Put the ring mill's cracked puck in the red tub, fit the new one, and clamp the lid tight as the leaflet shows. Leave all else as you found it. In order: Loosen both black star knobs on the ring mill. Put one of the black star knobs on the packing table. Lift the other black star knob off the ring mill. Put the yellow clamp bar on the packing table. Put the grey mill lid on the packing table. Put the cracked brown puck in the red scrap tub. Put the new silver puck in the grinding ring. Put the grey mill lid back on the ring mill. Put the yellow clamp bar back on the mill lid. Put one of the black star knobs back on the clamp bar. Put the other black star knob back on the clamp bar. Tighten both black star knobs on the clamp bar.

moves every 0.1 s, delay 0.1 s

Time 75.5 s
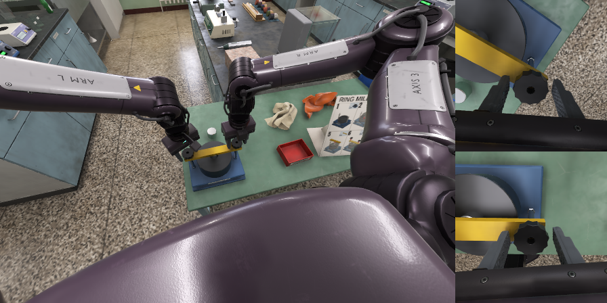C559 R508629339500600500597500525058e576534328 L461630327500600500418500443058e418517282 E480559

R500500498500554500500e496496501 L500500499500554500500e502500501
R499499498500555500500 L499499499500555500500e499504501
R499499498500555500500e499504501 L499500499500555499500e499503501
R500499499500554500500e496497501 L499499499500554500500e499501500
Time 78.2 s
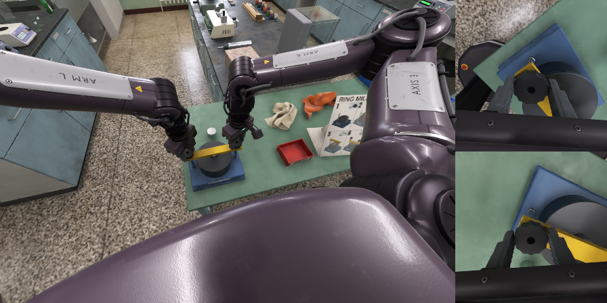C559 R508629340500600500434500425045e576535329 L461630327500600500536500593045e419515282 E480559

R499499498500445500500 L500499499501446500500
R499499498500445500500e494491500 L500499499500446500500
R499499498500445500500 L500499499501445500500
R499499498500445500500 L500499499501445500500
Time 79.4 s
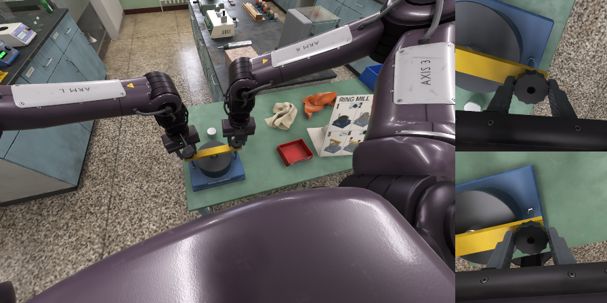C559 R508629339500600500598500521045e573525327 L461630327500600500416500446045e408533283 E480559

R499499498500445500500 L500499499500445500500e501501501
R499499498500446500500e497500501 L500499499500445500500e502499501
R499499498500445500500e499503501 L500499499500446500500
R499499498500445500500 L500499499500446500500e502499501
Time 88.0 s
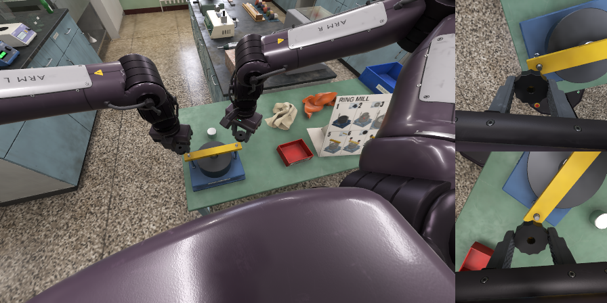C559 R512616340499600500422499562044e578519323 L456617325499600509599502487042e402527277 E480559

R518505500500539499500 L479499490509515503500
R518508499500539500500 L480501489509515504500
R518511499500539500500e514511496 L480503488509515505500
R519513499500539499500e512511497 L480503488509515506500
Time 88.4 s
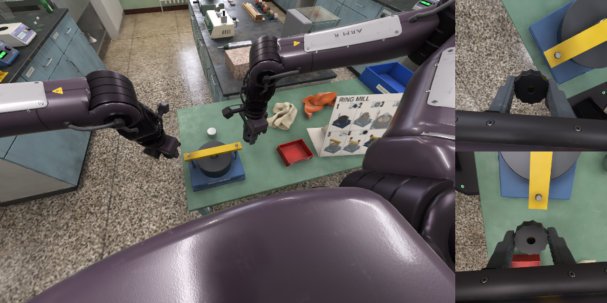C559 R520619340499600500470500595044e587523320 L448617320497597523593511465042e393524268 E480559

R519517499500539500500e512513497 L480504489509515506500
R519522499500539500500 L480506489508514506500
R518530499501538500500 L481507489508514507500
R516538499501537500500e510527500 L481506489509514507500
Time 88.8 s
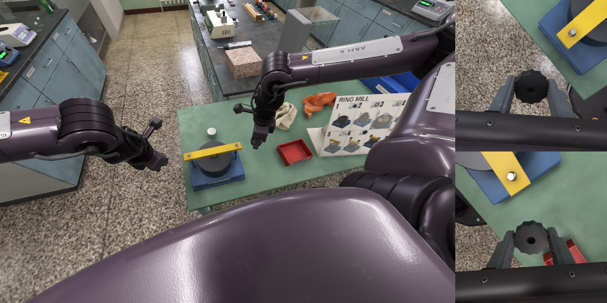C559 R529628340500600499529501596044e593529319 L439619316495593536582525448042e385525258 E480559

R515544499500532500500e506533502 L482505490508512507500
R512548499500526500500e503533503 L486504491506510506500
R509551499500518500500e498533505 L492503495
R506551500501512500500e494528507 L497501498501501501500
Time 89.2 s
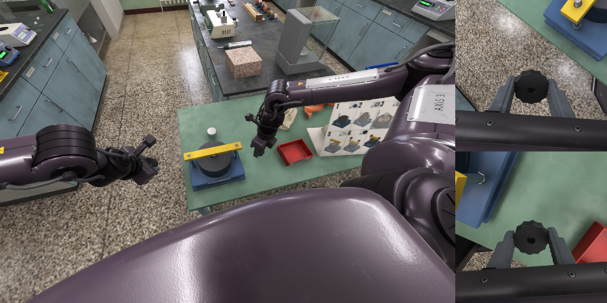C559 R535648340500600499568501573044e597542319 L432621313493588547569538438042e378529247 E480559

R504547500501507500500
R501539499
R500528498e493520503
R500519499500500500516
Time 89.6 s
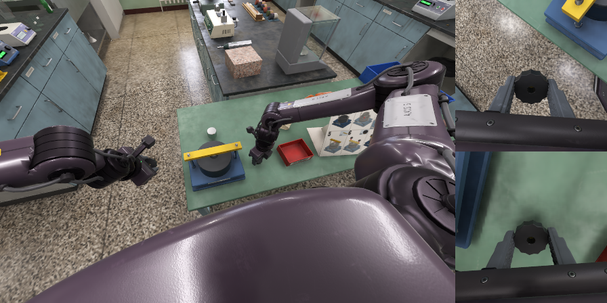C559 R536668340500600500574500567044e593552321 L431621313493588547568539438042e377529246 E480559

R500510499
R499504499
hold
hold
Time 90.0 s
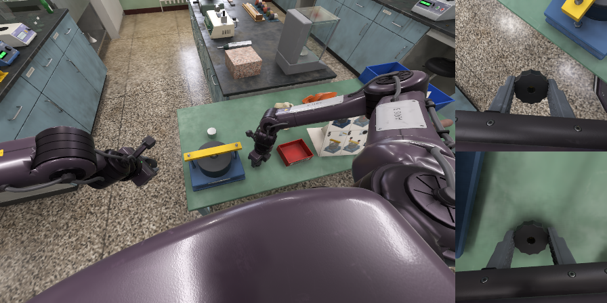C559 R536673340500600499574500567044e592557322 L432622313493588547569539438042e377530246 E480559

hold
hold
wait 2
R500484499
R500469499
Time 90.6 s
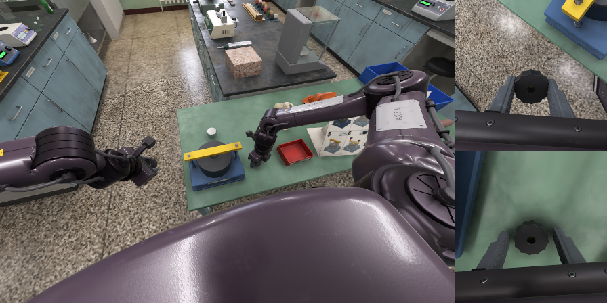C559 R536673340500600499574500567060e592557322 L432622313493588547569539438042e377530246 E480559

R498457499500499501500
R495450498500497501500
R491446498500495502500
R486446497499492503500
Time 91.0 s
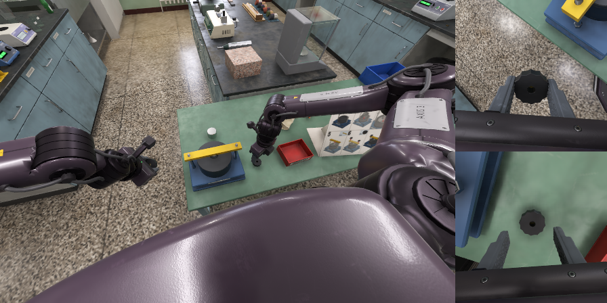C559 R535655340499600500573501568060e597551318 L432622313493588547569539438042e377530246 E480559

R480449496499489504500e499482500 L500499499
R475452496499486505494e496482503
R472458495499484506500e495485504
R471466495499483507500
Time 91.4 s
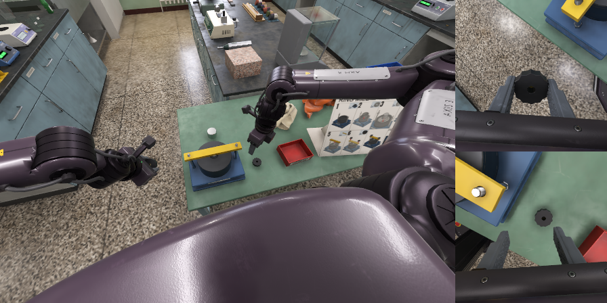C559 R527633339492600499561506579060e599543317 L432622313493588547569539438042e377530247 E480559

R470472495500483508500
R470476495501483508500
R470480495502483508500
R469484495502483508500
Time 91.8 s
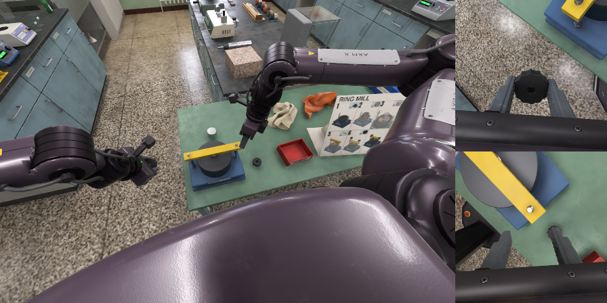C559 R514620337482598496538511592054e596539319 L432621313493588547569539438042e378529246 E480559

R470487495502483508500
R470488495502483508500
R470490495503484509500
R470491495504484509500e489497507
